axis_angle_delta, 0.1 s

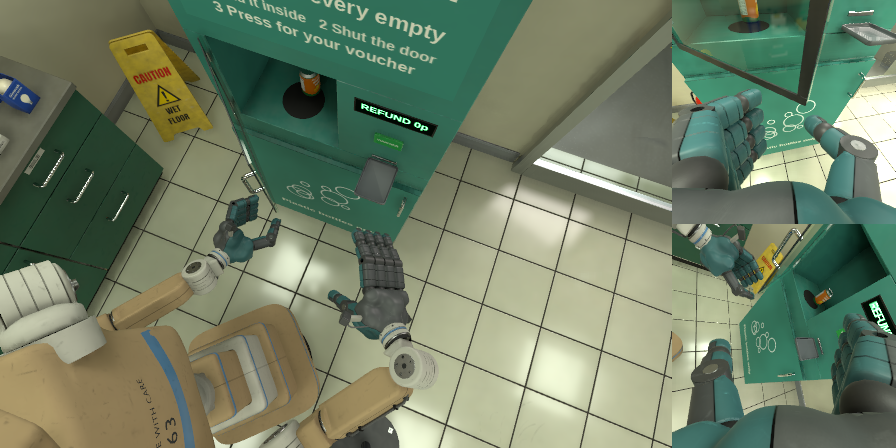R 531 117 1161, -7 87 -49, 69 40 61, 156, tips 0 -96 181, 43 93 184, 14 93 184, -14 93 184, -43 93 184. L 358 407 932, 76 49 -43, 55 -84 2, 60, tips 0 45 180, 43 -41 184, 14 -41 184, -14 -41 184, -43 -41 184. Camera 455 3 2077, 9 25 -97, 92 -39 -2

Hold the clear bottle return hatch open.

right position: 0.0 0.0 0.0; rotation: -0.62 0.07 0.78 0.1
left position: 2.6 0.1 -4.5; rotation: 0.03 0.76 0.65 3.9; gripper: 6.0; thumb: 0.0 0.0 0.0; index: 0.0 0.0 0.0; middle: 0.0 0.0 0.0; ring: 0.0 0.0 0.0; little: 0.0 -0.1 0.0
